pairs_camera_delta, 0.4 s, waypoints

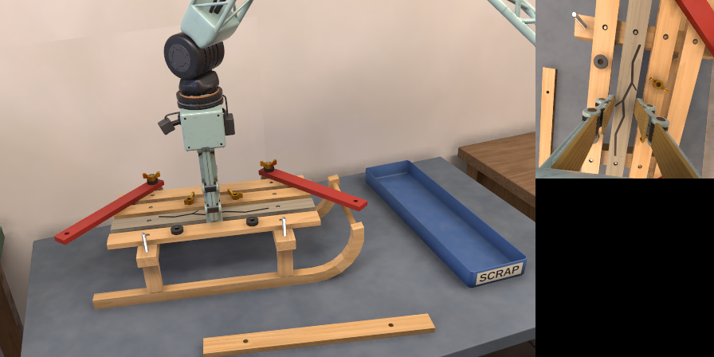R -118 61 1177, 6 88 47, -13 -46 88, 44. Base. Camera 764, -5 -88 -47

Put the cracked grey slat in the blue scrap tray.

position x=+0 y=+0 z=+0 grip=-15 | base forward=+0 left=+0 turn_left=+0.0
